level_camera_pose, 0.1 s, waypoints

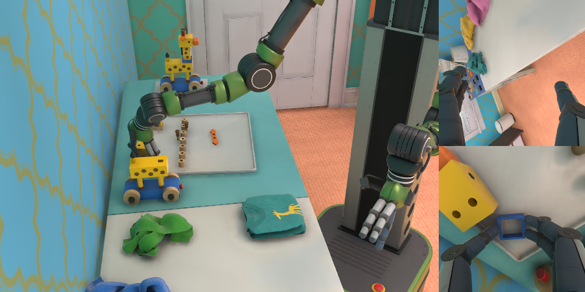R -292 1005 1416, -1 100 0, 82 0 -57, 35, tips 0 -27 145, 12 26 146, -12 26 146. L 328 851 854, -45 66 -59, 40 75 53, 126, tips 0 75 145, 12 -74 147, -12 -74 147. Base. Camera 1029, -2 56 83, 100 4 0
R427751604499600500582500443035t500500500i500500500m500500500 L582713464455566441540575553126t500500500i500500500m500500500 B500500500

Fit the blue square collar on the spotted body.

R427749604499600500582500443021t500508498i500494499m500494499
